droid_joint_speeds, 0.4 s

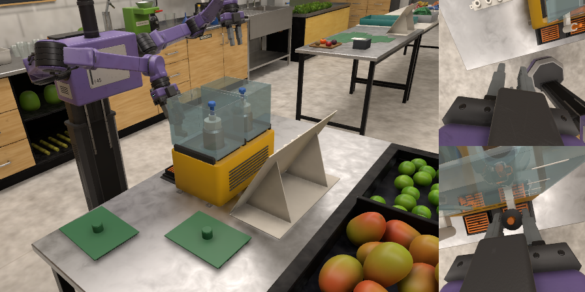R joints 111 19 70 103 -79 -84 114, 532 -4 231, 49 -1 -87, -3 -100 0, 36. L joints 132 79 79 96 -31 -128 42, 475 429 427, 27 -12 -96, -40 -92 0, 26. Torso joints 736. Base. Camera 1455 -805 718, -60 67 -45, 76 65 -4

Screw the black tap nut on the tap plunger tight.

[0.14, -0.48, -0.21, -0.50, 0.68, -0.40, 0.98, 0.72, 0.00, 0.00, 0.00, 0.00, 0.00, 0.00, 0.00, 0.73, -0.001, 0.000, 0.000, 0.000]
